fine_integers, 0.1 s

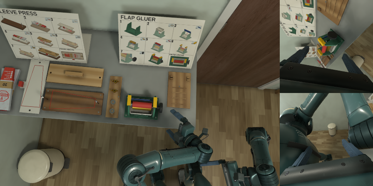R 215 -11 265, 0 84 -55, 100 0 1, 100. L 465 65 167, 72 37 -59, -68 20 -70, 110. Base. Camera 402 232 1122, 23 -5 -97, -17 -99 1
21491,-1085,26523,-16200,-16283,-8803,9974,46492,6530,16713,-15440,15983,-3199,10988,0,0,0

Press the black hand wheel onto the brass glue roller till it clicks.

done
